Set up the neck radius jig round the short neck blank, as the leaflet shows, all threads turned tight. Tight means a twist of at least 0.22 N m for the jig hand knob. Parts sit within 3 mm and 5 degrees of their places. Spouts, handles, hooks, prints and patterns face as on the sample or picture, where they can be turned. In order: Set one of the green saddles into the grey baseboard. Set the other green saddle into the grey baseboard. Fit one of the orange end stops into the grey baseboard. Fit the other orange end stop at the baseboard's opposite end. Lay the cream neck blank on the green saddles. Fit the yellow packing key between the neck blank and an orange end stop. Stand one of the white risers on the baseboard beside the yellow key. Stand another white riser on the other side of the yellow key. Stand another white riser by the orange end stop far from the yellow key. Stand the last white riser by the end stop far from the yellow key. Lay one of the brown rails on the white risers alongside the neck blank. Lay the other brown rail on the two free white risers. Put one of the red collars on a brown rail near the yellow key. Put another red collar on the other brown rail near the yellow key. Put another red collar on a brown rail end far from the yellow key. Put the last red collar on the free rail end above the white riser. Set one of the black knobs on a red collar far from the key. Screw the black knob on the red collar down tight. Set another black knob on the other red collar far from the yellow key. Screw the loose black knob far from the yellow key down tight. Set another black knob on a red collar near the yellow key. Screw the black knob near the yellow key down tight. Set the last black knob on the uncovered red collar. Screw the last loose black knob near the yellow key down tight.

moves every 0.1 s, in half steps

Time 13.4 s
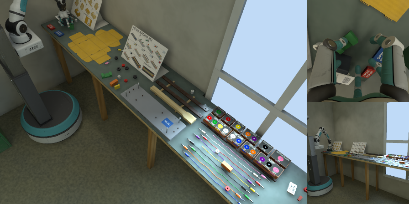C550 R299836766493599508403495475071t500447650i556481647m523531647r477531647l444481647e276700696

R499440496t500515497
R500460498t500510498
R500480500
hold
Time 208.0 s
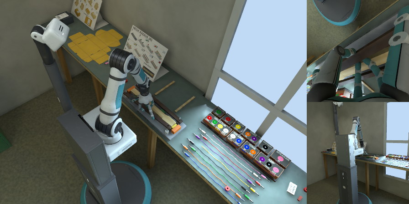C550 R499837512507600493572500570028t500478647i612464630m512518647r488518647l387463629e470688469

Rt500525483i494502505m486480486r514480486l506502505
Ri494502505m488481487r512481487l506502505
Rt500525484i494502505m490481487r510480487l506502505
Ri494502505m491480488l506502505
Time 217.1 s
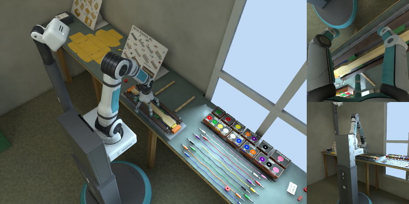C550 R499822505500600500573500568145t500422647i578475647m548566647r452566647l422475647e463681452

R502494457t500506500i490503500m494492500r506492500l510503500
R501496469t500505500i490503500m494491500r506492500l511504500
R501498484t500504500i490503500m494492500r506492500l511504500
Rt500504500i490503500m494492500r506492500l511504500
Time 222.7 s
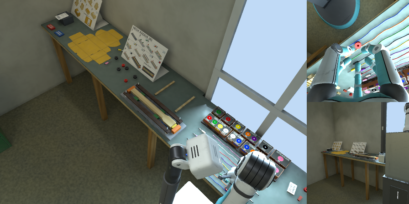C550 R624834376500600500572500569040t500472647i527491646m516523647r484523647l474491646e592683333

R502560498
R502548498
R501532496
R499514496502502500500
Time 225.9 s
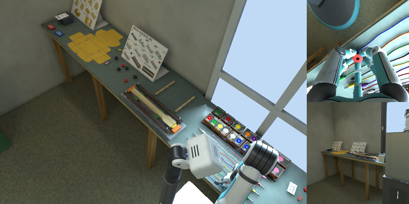C550 R624852377500600500573500569022t500480646i518494645m511516646r489515645l481494645e605693350

R499458496
R497432496m496494497
R494414501
R484408515
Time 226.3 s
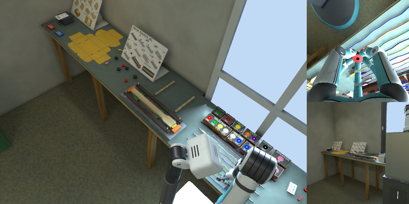C550 R623836378500600500573500568022t500480646i518494645m512516646r489515646l481494645e596686339

R471410530t500505498r503495498
R456428547m496495498l504502498
R442450559i497500499r503496498
R433474567t500504498m497495498
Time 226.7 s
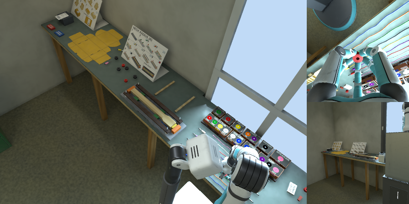C550 R614823387501600500573500568023t500480646i518494645m512516646r489515646l481494646e585681330

R430488572500502502500i498500500m497496498r502497498l503502499
R428496574t500503498i499500499m498497498l502501499
R428500574r501498499l501501499
R428502574t500502499i499500500m498498499
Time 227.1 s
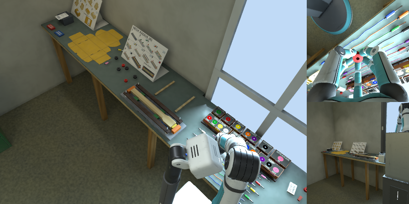C550 R596821406501600499574500568023t500480646i519494645m512516646r489516646l480494646e582683338

R428500574t500504498i498500499m497496498r502497498l503501498
R428500572t500506497i494501498m495493496r504494497l507502497
R428500572t500507497i493502497
R430498574r504494497
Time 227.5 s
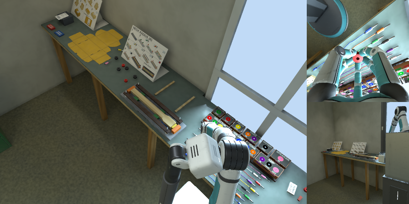C550 R580821423500600499573500568022t500480646i518494645m512516646r489515646l481494645e577687349

R430498574502502502500m495493496l506503497
R428498572i495501497m495494496
R428498572t500505498i496501498m496494497r503495497l505502498
R428498572m496495497r502496498l504502498
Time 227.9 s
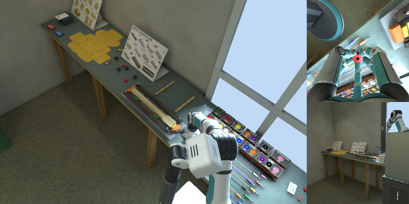C550 R564821440500600500574500567022t500480646i518494645m512516646r489515646l481494645e571694360

R430498572t500504498i497500498
R430498572i497500499m497496498l503502498
R428498572i498500499r502497498
R428500572t500504498m498497498
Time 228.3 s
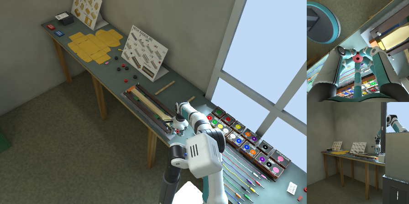C550 R548822457500600500574500567023t500480646i519494645m512516646r489515646l481494645e564703370

R431502569i497501499m497496498
R440508560t500505498i496501498m496495497r502496498
R454514547i495501498m496494497r503495498l505502498
R474518525
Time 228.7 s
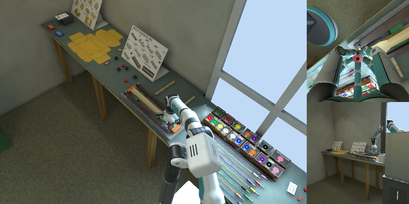C550 R536824470500600500574500567023t500480646i518494645m512516646r489516646l481494645e558716380

R489520508
R498518498i496501498m496495497r502495498l504501498
R502514498t500504498i497501499m497496498r502496498l503501499
R502508498t500503498i498500499m497497498r501497498l502501499
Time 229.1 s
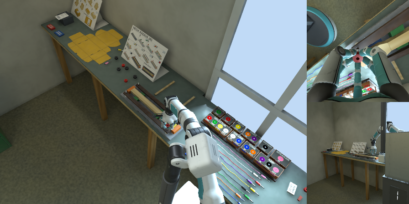C550 R536829471500600500574500567023t500480646i519494645m512516646r489515646l481494646e557719382

hold
R499498496t500503499m498497499r501498499
Rt500505498i497501498m497495498r503496498l504502498
Rt500506497i494501497m496493496r504494497l506503497
Rt500506497
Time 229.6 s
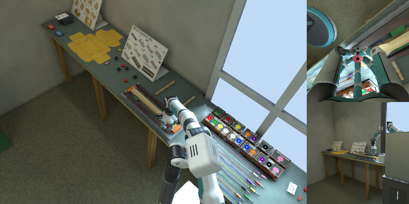C550 R535829471500600500574500567023t500480646i518494645m512516647r489515646l481494645e557719382

Rt500505498i495501498m496494497r503495498l505502498
Ri496501498m496495497
hold
Rl504502498
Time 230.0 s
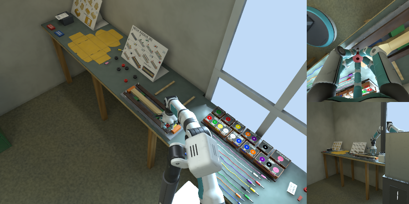C550 R536829471500600500574500567023t500480646i518494645m512516646r489515646l481494646e557719382

Rt500503498i498500499m498496498r502497498l503502498
R502502498t500503499m498497499r501498499l502501499
R502508498t500502499i499500500m498498499
R502512498t500504498i498500499m497497498
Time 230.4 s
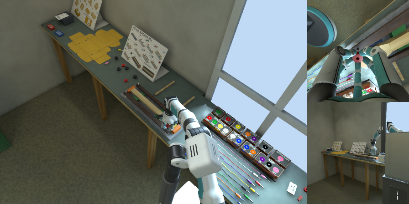C550 R536830471500600500574500567023t500480646i519494645m512516647r489516646l481494646e557720382

R500510498r502497498l503502499
R500510498t500503499l502502499
R500510498t500503499
Ri497501499m497496498r502496498l504502498
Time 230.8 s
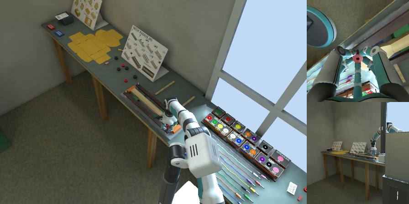C550 R536833471500600500574500567023t500480646i519494645m512516646r489516646l481494646e557721383

R501500496t500504498
Rm498496498r502497499l503502498
Rt500503499i498500499
Rm498497499l502501499
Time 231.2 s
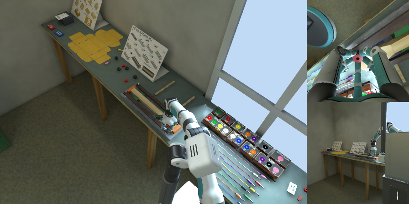C550 R536833471500600500574500567023t500480646i519494645m512516647r489516646l481494645e557721383

hold
R500506498r501498499
R500520498t500502499i499500500m498498499r500499499l501501500
R499528496i500499500m499499499l500501500
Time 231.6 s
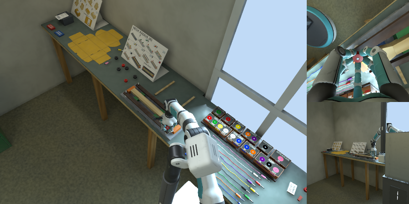C550 R536837471500600500574500567024t500480647i519494645m512517647r488516646l480494646e557722384

R499526496t500501499i501499500
R501516496r500499500
R502506498m499498499
Rt500503498i498501499m497496497r502497498l503501498
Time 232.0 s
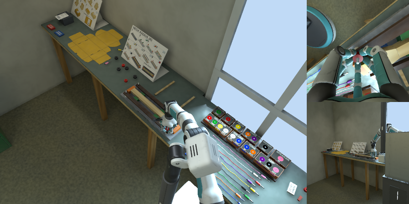C550 R536840471500600500574500567024t500480646i520493645m512517647r488516646l480494646e557724385

Rt500506498i494502498m495493497r505494497l506502497
Rt500506497i493503497m495493496r505493496l507502496
R499498496t500503499i497501499m497496499r502497499l503501499
Rt500499500i501499500m500501500r499501500l499500500
Ri502499500m501501500
Rt500498500i502499500m501501500r499501500l498500500
Ri502499500m501501500r499501500
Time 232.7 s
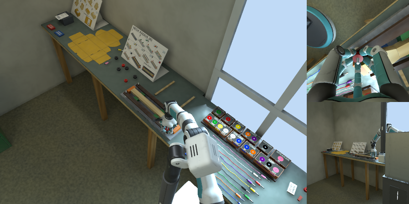C550 R536840471500600500574500567026t500479646i520493645m513517647r488516646l479494645e557724385

Rt500498500i502499500m501501500r499502500l498500500
Rt500495500i505498500m503504500r496506500l495498500
Rt500494500i506499501m503505500r494508501l495498501
Rm503504500r494508501
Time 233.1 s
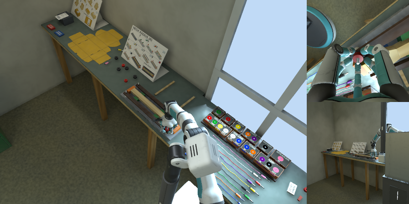C550 R536840471500600500574500567036t500474646i525492645m515521647r484522646l475492646e556724385

Ri502500501r497504501
R500486498i501500501r500501500
R500468498r501499500
R507444495
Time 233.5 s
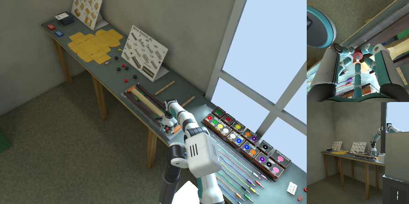C550 R536835471500600500574500567040t500472646i527492646m516522647r483524647l474492646e557723384

R516424489r501499500
R539426481500498500500
R569450465500496500500
R590474457500496500500
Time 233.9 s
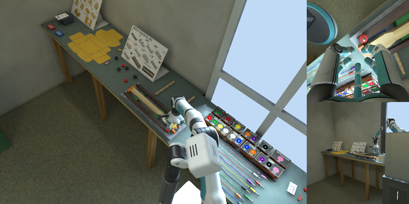C550 R547822465500600501573500569040t500472646i527492646m516522647r484523647l474492646e562712378

R596488456500494500500
R598494456500494498500
R597496454498494498500
R595498454498494500500
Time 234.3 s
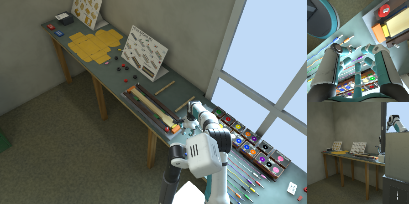C550 R569822456499600500570500572040t500472646i527492646m516522647r484523647l474492646e571703371

R596498456500492500500
R597498454500492498500
R597498454500492498500
R597498454500492498500
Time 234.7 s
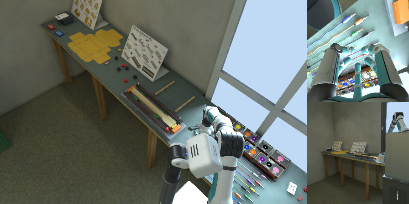C550 R591822446500600500565500576040t500472646i527492646m516522647r484523647l474492646e580698365

R596498456500492500500
R596498456500492500500
R597498454500492498500
R597498454500490498500
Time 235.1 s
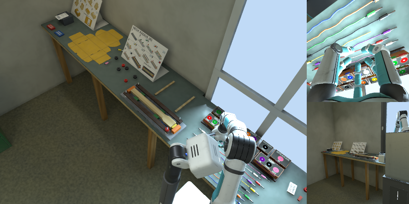C550 R612822436499600500560500580040t500472646i527492646m516522647r484523647l474492646e589695360

R596498456500490498500
R596498456500492498500
R595498454500492500500
R597498454500490500500
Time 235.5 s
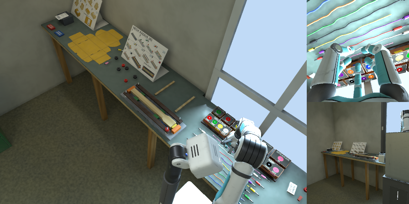C550 R631822428499600500555500584040t500472646i527492646m516522647r484523647l474492646e597695356

R597498454500490498500
R595498454500492498500
R596498456500492498500
R598498456500490498500
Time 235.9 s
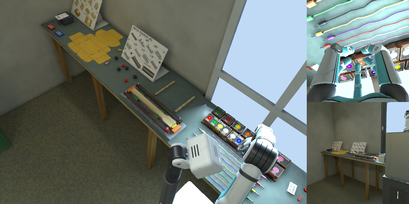C550 R656822417500600500548500588040t500472646i527492646m516522647r484523647l474492646e606696353

R597498454500490500500
R595498454500492500500
R596498456500492498500
R595500454500492498500
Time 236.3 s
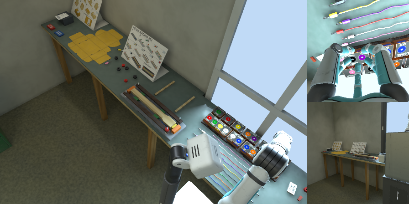C550 R677822407500600500541500591040t500472646i527492646m516522647r484523647l474492646e616699350

R597498454500492498500
R597498454500492500500
R596498456500492500500
R596498456500494498500
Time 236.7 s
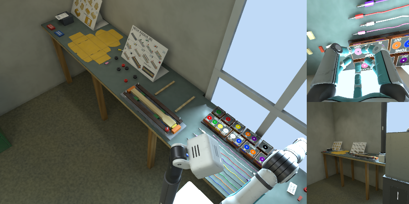C550 R699822397499600500536500593040t500472646i527492646m516522647r484523647l474492646e627705347

R595498454500494498500
R595498454500494498500
R596500456500494498500
R596500456500494500500
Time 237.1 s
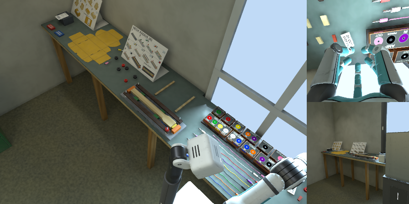C550 R721822388499600500531500595040t500472646i527492646m516522647r484523647l474492646e638715344

R596502456500496500500
R592516457500496498500
R584536460
R567556467
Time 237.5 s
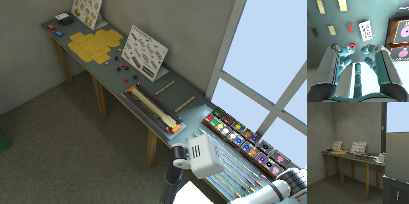C550 R740828378499600500529501596040t500472646i527492646m516522647r484523647l474492646e650732341

R545576480
R525574489
R507556495
R500532498
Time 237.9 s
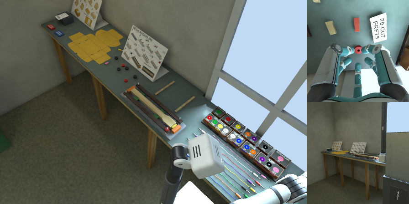C550 R746842376499600500529500596040t500472646i527492646m516522647r484523647l474492646e655747341

R498512500
hold
hold
R496498499
hold
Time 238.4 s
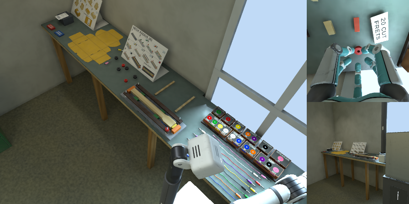C550 R745843376500600500529500596040t500472646i527492646m516522647r484523647l474492646e655748341

hold
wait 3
R496496501
hold
hold
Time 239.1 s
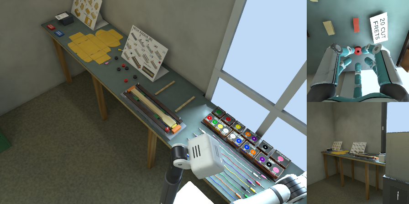C550 R745843377500600500529500596040t500472646i527492646m516522647r484523647l474492646e655747341

hold
R498510500
R498522502
R498530502
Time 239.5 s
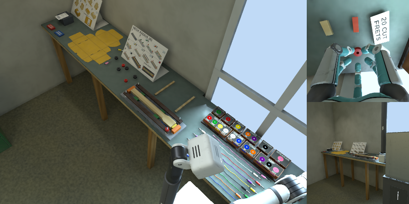C550 R745846377500600500529500596040t500472646i527492646m516522647r484523647l474492646e656750341

R498532500
R498528498
R498520498
R498510498
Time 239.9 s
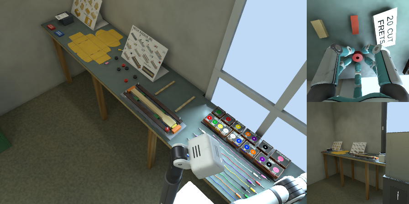C550 R745853377500600500529500596040t500472646i527492646m516522647r484523647l474492646e656754341

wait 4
Rt500503500i497501500m498497500r502497500l503501500
Rt500504500i495501500m497496500r503496500l504501500
Rm497496500l504501500
Rt500504500i495501500m497496500r503496500l505501500
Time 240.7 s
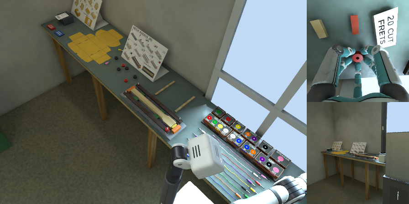C550 R745853377500600500529500596032t500476646i523492647m514519647r486520647l477493646e656755341

Rt500502500i498501500m499499500r501498500l501500500
Rt500507497i490504495m494491495r506491495l510503495
Rt500500501i499501500m499499500r501499500l501500500
Rt500502499i496501498m498497498r502497498l504501498
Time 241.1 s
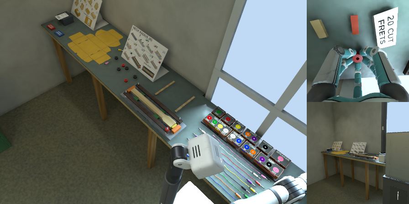C550 R745853377500600500529500596023t500479645i519494646m511515645r488516645l481494645e656755341

Rt500507497i488504494m493491495r507491495l512504494
Rt500515492i479507487m487483487r513483487l521507487
hold
Rt500512494i481506489m489486490r511485490l519505490
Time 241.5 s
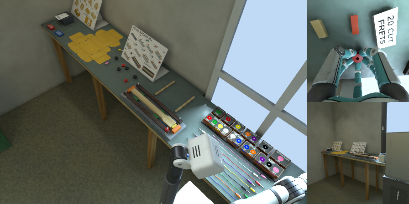C550 R745853377500600500529500596020t500481645i518495645m510514645r489514645l482495645e656755341

R498488498t500511494i483505490m490487491r510487491l517505490
R498470498m490488492r509488492l516504491
R498446498502498500500t500510495i484504491
R495424497502494500500t500509495m491489492r509489492l515504491
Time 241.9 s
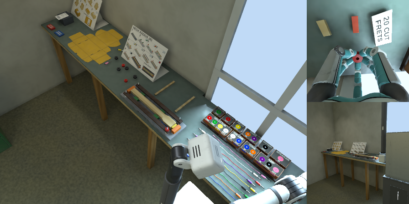C550 R745847377500600500528500596020t500481645i518495645m511514645r489514645l482494645e656750341

R496412487500486500500i485504492r509489493l515504492
R493408471500478500500r508489493
R489418449500470500500m491490493r508490493l515503492
R487434429500466500500
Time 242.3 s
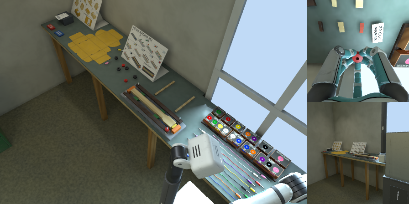C550 R744828371500600501512499599020t500480645i518495645m511514645r489514645l482494645e652734337

R484456413498464500500i485503492
R482476404498462500500
R482490402500460502500
R482496402500460502500
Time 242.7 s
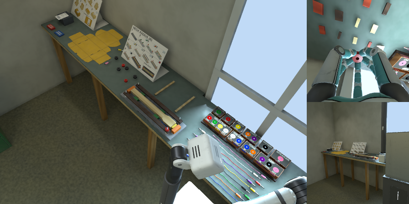C550 R741822353500600500487500599020t500480645i518494645m510514645r489514645l482494645e649721327

R482498400500462500500
R482498400500464498500
R480498404498468500500
R482498410498474500500
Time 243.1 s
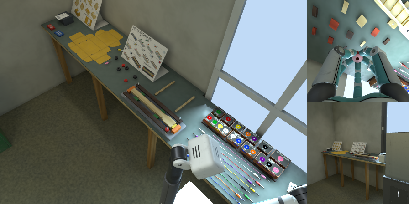C550 R737822328500600501457499590020t500480645i518494645m510514645r489514645l482494645e646714317

R484498424500484500500
R488498443500492500500
R492498467
hold
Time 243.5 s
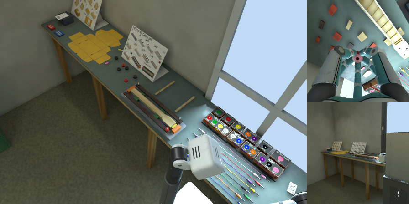C550 R734822315500600501450499586020t500480645i518494645m510514645r489514645l482494645e644711312

hold
hold
hold
hold
